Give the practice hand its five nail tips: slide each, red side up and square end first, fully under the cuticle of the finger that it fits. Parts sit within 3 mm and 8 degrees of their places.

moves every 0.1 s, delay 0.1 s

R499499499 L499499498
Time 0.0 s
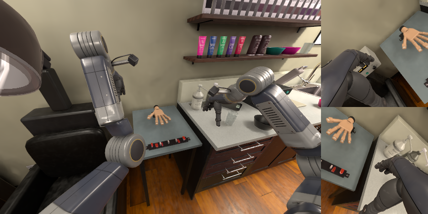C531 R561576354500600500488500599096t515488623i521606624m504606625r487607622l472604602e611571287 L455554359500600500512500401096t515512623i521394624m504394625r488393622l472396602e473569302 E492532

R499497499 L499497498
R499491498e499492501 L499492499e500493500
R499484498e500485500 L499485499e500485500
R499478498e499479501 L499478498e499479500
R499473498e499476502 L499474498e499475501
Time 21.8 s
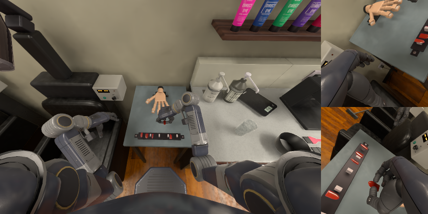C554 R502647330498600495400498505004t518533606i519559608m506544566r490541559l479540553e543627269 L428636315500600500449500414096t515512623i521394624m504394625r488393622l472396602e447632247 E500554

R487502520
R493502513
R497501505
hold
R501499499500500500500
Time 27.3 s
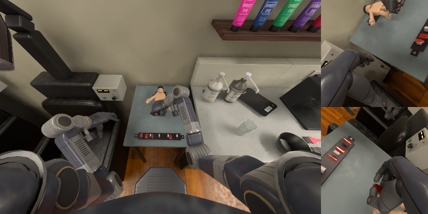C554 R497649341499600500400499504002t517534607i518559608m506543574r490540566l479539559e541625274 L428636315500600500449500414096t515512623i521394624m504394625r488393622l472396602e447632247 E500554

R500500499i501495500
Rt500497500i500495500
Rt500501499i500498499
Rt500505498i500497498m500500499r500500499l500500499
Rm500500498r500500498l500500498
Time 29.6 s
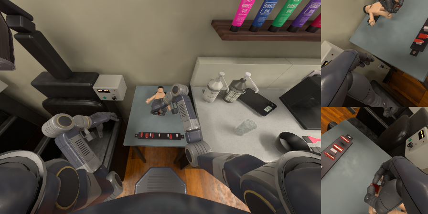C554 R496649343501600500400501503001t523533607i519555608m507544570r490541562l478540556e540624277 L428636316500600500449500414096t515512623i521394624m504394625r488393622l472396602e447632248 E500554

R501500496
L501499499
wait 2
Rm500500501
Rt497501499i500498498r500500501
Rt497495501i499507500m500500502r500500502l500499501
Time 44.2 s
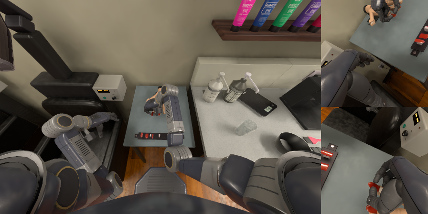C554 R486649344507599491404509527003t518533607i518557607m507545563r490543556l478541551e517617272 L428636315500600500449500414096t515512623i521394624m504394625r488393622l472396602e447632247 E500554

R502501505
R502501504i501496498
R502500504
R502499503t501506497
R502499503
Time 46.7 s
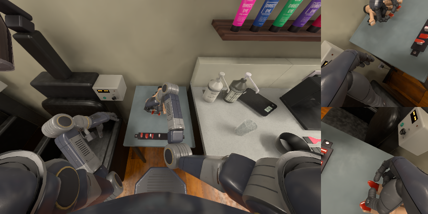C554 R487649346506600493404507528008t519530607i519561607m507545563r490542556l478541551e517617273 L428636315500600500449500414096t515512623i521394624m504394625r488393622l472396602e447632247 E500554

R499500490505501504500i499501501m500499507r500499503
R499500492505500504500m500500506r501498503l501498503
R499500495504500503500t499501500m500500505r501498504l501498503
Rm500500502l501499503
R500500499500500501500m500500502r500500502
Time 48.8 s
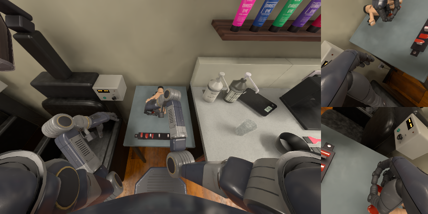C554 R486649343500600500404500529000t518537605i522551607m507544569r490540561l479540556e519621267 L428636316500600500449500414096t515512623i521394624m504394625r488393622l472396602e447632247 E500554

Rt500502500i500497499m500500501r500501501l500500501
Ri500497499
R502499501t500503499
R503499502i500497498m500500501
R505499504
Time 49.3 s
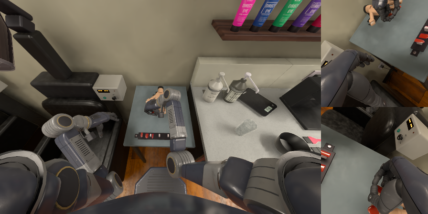C554 R486649343500600500404500529000t518538605i519551607m507544569r490541562l478540556e519621267 L428636316500600500449500414096t515512623i521394624m504394625r488393622l472396602e447632247 E500554

R505499506
R505499509501501500500t500503499i501496498
R505499513
R506499516t500505498i501495497
R506499517t498504499i500496498m500500499r500500499l500500499
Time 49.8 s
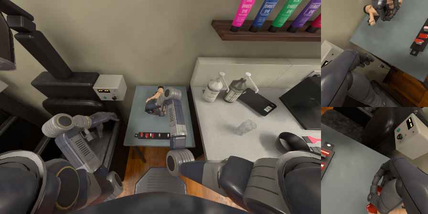C553 R487649346500600500404500529000t520538606i520551608m507544570r490541562l478540556e519620270 L428636316500600500449500414096t515512623i521394624m504394625r488393622l472396602e447632249 E500554

R506500516
R506500514
R506500508i501496497m500500501r500500501l501500501
R505500504
R504500501500501500500
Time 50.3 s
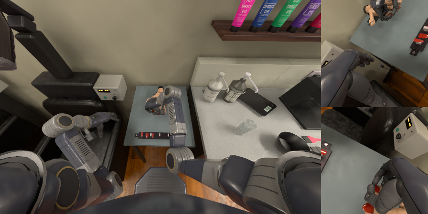C553 R487649347500600500404500529000t524536607i519552608m507544569r490541561l478540555e519619271 L429636316500600500449500414096t515512623i521394624m504394625r488393622l472396602e448632249 E500554

R503500499
hold
hold
hold
hold
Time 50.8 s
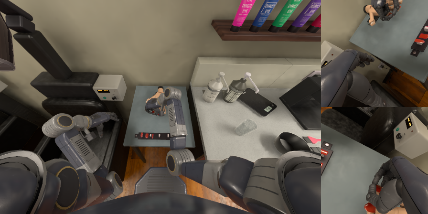C554 R487649345500600500404500529000t521538607i519552608m507544570r490541562l479540556e519620269 L428636316500600500449500414096t515512623i521394624m504394625r488393622l472396602e447632248 E500554

R501500500500500500500t498504498
hold
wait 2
R501499499
hold
hold
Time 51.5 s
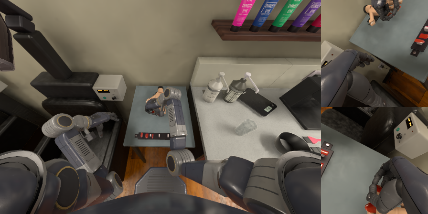C554 R486649345500600500404500529000t520538607i519552608m507544570r490541562l479540556e519620268 L428636316500600500449500414096t515512623i521394624m504394625r488393622l472396602e447632247 E500554

hold
R501499499
hold
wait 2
Rt500503498i501497498
R501500501t500501499i500498499
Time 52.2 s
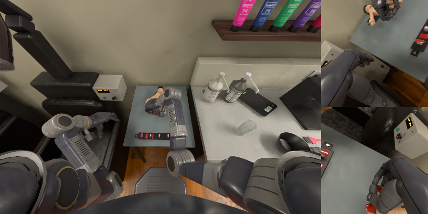C554 R486649345500600500404500529000t520538606i519552608m507544570r490541562l479540556e519620268 L428636316500600500449500414096t515512623i521394624m504394625r488393622l472396602e447632247 E500554

R502500502t500499500i500501500
R503500503t500498500i500502500
Rt500497500i500503500
Rt499495500i499504500
Rt498492500i499510500m500500502r500500501l500500501
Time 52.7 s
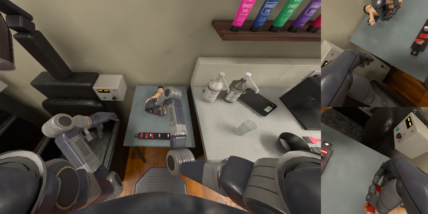C554 R487649346500600500404500529000t521535606i519555608m507544570r490541562l479540556e519620269 L428636316500600500449500414096t515512623i521394624m504394625r488393622l472396602e447632247 E500554

Rt497494500i498511499m500500503r500500502l500500502
Rt498498500i499507500m500500503r500499503
Rt498501500i499501500r500500502l500500502
Rm499500502r500500502
Rr500500501l500499501
Ri500499500m500500501
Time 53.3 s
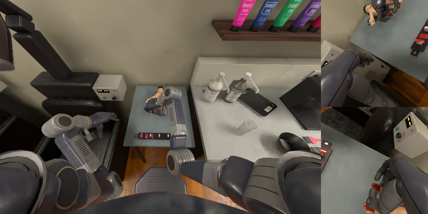C554 R487649346500600500404500529008t517531606i518564608m506543574r490541566l479539559e519620269 L428636315500600500449500414096t515512623i521394624m504394625r488393622l472396602e447632247 E500554

R500499498
R500499496
R499498492
R498495489
R496493483500498501500
R492492476500496501500
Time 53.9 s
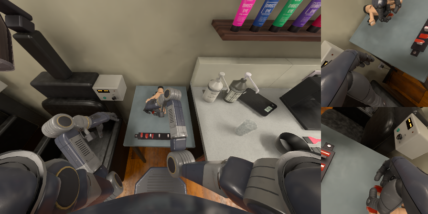C554 R486648343500600500404500529008t517531606i518563608m507543574r490541566l479539559e520621267 L428636315500600500449500414096t515512623i521394624m504394625r488393622l472396602e447632247 E500554

R487494469500494500500
R484497464500492500500
R481502462500491500500
R480508461500491500500
R481513465500491501500e509507481
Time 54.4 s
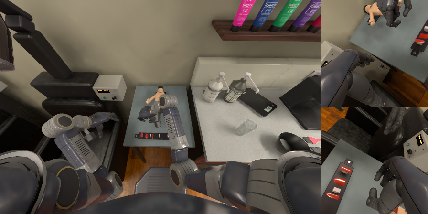C554 R477647324500600501401500516008t517531606i518563608m507543574r490541566l479539559e525626255 L428636316500600500449500414096t515512623i521394624m504394625r488393622l472396602e447632247 E500554

R485516472500492501500
R489514480500494501500
R494511488500496500500
R498506494
hold
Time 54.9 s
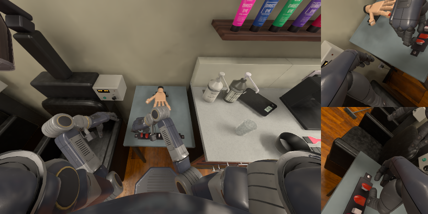C554 R470654313499600501400499504008t517531606i518563608m507543574r490541566l479539559e528628250 L428636316500600500449500414096t515512623i521394624m504394625r488393622l472396602e447632247 E500554

R501500499
hold
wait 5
R501503499
R501507499
R501511498499500500500
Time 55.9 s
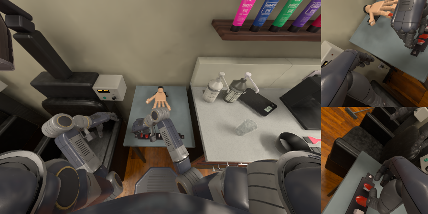C554 R470656313499600501400499504008t517531606i518563608m507543574r490541566l479539559e529628250 L428636316500600500449500414096t515512623i521394624m504394625r488393622l472396602e447632247 E500554

R500513498
R500510499
R501505499
hold
hold
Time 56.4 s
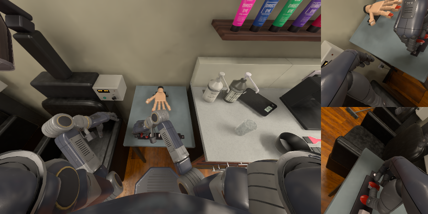C554 R470660313499600500400499504008t517531606i518563608m507543574r490541566l479539559e530629250 L428636316500600500449500414096t515512623i521394624m504394625r488393622l472396602e447632247 E500554

hold
Rt500504500i500495500
hold
Rt500504500i500495500
Ri501495500
Rt500502500i501495500
Rt500497500i500499500
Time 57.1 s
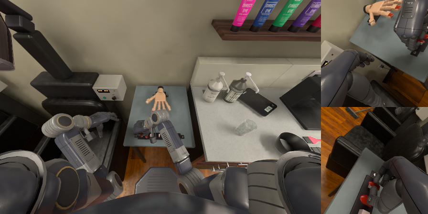C554 R470660313499600500400499504000t517535606i518558608m507543574r490541566l479539559e530629250 L428636316500600500449500414096t515512623i521394624m504394625r488393622l472396602e447632247 E500554

Rt500500498i500498498m500500499r500500499
Rt501502498i501497498m500500497r500500497l501500498
Rt501505498i501496498
R501498499i501495498m500500497r500500497l501500497
R501495499m500500497r500500497
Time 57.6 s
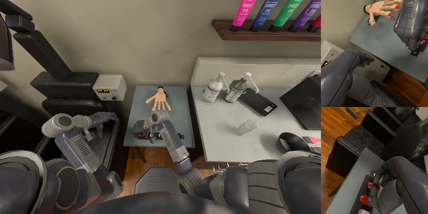C554 R470660313499600500400499504001t518534606i519556608m507543572r490541563l479539558e530629250 L428636316500600500449500414096t515512623i521394624m504394625r488393622l472396602e447632247 E500554

R500492499t500505498m500500497l501500497
R500490499m500500497r499500497
R501489499
R501489500m500500497r500501497l500500498
R501491500
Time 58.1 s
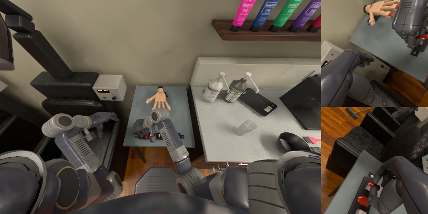C554 R470656313499600500400499504000t517534607i519556608m507543567r490540559l479539554e529628250 L428636316500600500449500414096t515512623i521394624m504394625r488393622l472396602e447632247 E500554

R501495499m500500497r500501498l500501498
hold
hold
R500499499498501500500m500501499r499501499l500501499
R500498500495503499500
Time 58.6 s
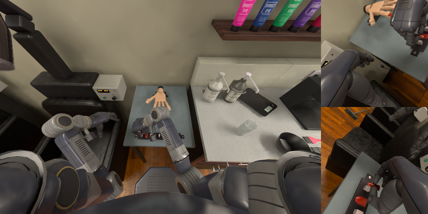C554 R470654313499600500400499504000t517534607i519555608m507543564r490541557l479540552e528628251 L428636316500600500449500414096t515512623i521394624m504394625r488393622l472396602e447632247 E500554

R500498501493504497500
R500498501492504497500
R500499500493504498500
R501499500494504498500
R501499500
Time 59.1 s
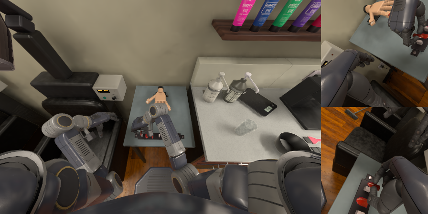C554 R470653313503599487401504511001t517534607i519555608m507544563r490542556l478541551e524626254 L428636316500600500449500414096t515512623i521394624m504394625r488393622l472396602e447632247 E500554

hold
R501499499500500500500
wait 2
R501501499
R501504499
R501507499
